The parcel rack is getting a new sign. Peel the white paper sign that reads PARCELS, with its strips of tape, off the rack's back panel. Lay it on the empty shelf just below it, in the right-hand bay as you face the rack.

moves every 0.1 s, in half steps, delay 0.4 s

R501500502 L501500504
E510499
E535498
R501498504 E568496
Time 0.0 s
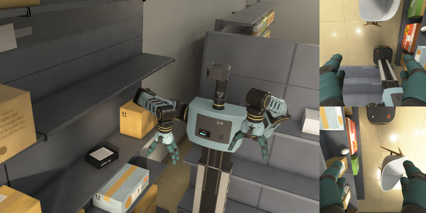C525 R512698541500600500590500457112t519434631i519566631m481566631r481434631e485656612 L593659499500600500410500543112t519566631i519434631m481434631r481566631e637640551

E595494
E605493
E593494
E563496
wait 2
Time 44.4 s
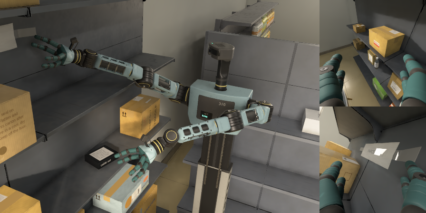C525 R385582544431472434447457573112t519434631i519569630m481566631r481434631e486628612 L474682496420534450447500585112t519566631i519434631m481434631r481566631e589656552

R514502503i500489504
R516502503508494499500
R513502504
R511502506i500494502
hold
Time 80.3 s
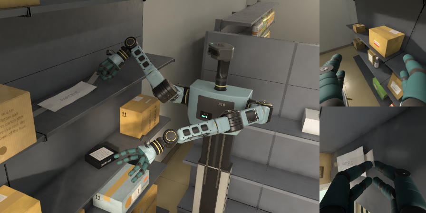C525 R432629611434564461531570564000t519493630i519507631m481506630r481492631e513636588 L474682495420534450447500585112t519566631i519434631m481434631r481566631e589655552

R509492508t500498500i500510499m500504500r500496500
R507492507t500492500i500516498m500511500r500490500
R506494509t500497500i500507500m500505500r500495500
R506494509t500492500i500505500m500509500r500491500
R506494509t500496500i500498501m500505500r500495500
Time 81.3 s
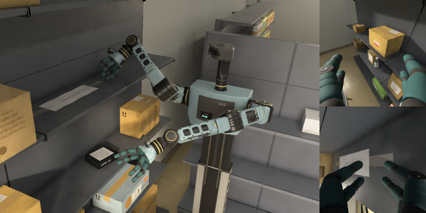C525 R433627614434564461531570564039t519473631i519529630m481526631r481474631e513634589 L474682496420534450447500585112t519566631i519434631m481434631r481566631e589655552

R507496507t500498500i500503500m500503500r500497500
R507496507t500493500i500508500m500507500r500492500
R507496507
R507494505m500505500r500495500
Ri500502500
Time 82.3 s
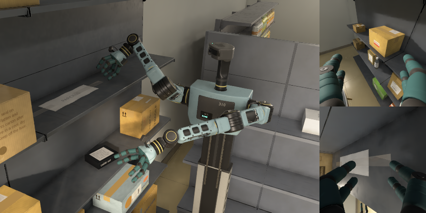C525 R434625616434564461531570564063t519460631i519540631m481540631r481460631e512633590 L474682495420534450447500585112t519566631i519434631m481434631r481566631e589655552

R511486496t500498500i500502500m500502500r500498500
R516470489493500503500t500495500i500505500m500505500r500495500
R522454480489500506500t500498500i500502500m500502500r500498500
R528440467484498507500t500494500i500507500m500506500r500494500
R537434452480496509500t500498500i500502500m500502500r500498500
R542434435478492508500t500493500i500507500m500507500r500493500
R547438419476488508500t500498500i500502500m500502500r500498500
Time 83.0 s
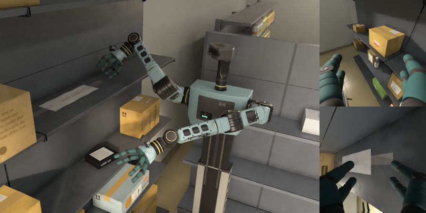C525 R435623615433563460530572563071t519456631i519543631m481543631r481457631e513632590 L474682495420534450447500585112t519566631i519434631m481434631r481566631e589655552

R550446403476482508500t500493500i500508500m500508500r500492500
R554452394474480507500t500499500i500503500m500503500r500497500e546516484
R555456388474478507500t500493500i500508500m500508500r500492500e526532480
R555456386474476507500t500498500i500503500m500503500r500497500e514540478
R553456386474476507500t500492500i500508500m500508500r500492500e504544478
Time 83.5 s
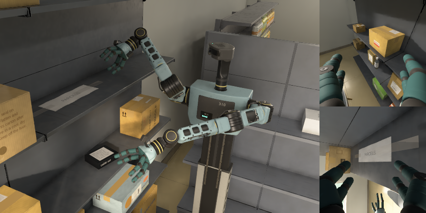C525 R442609601432552448523582553082t519450631i519549631m481548631r481451631e521629590 L474682495420534450447500585112t519566631i519434631m481434631r481566631e589655552

R553458386474474507500t500498500i500503500m500503500r500497500e498548479
R550462393474476507500t500493500i500508500m500508500r500492500e491548482
R546466403477478506500t500498500i500503500m500503500r500497500e486544485
R538472424481484505500t500493500i500507500m500507500r500493500e484538489
R528478446487488504500m500505500e483530493
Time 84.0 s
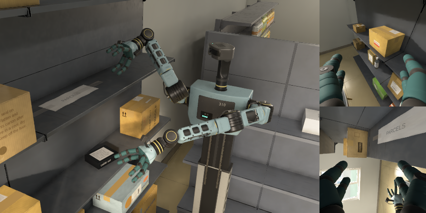C525 R453599577439538430511591540098t519443631i519557631m481557631r481443631e527635586 L474682495420534450447500585112t519566631i519434631m481434631r481566631e589655552

R518488471491492502500e485522495
R508494487
hold
hold
hold
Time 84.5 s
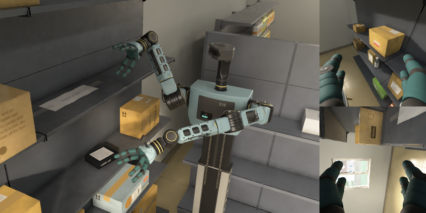C525 R461593558448526419504596528112t519435631i519565631m481565631r481435631e525643583 L474682495420534450447500585112t519566631i519434631m481434631r481566631e589656552

hold
hold
hold
hold
hold
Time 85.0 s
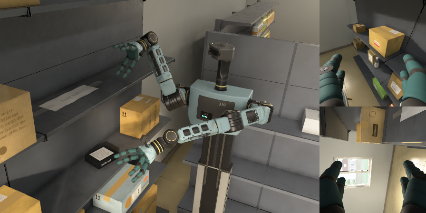C525 R462593557449524418503596526112t519434631i519566631m481566631r481434631e524645583 L474682495420534450447500585112t519566631i519434631m481434631r481566631e589655552

hold
hold
hold
hold
hold
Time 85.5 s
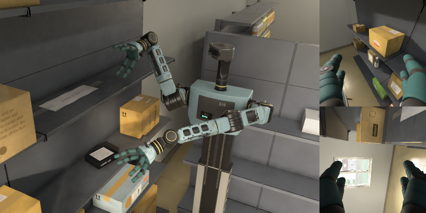C525 R462593557449524418503596526112t519434631i519566631m481566631r481434631e524645583 L474682495420534450447500585112t519566631i519434631m481434631r481566631e589655552

done
